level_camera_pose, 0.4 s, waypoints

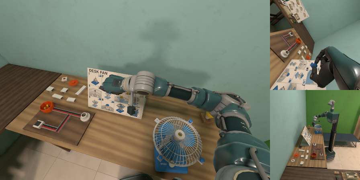R -124 415 349, -30 86 41, -93 -36 9, 3, tips 17 34 106, 18 60 107, 7 45 63, -10 43 56, -22 42 51. Base. Camera 723, 0 75 66, 100 0 0
R469604337470586541407464509003t500500500i500500500m500500500r500500500l500500500 B500500500

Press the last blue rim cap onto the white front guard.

R469604337470586541407464508000t500508496i501492496 B467429500
